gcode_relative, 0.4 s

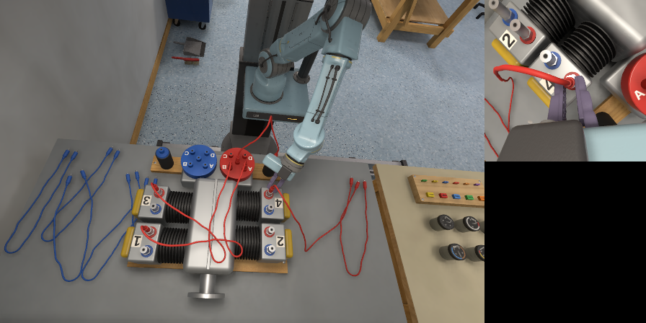R 626 -10 198, 53 -36 -77, -57 -82 -1, 12. Base. Camera 901 -174 883, -47 7 -88, -4 99 10

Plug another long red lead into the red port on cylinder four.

G91 G1 X0.0 Y0.0 Z0.0 A-0.1 B0.1 C-0.1 S27.3
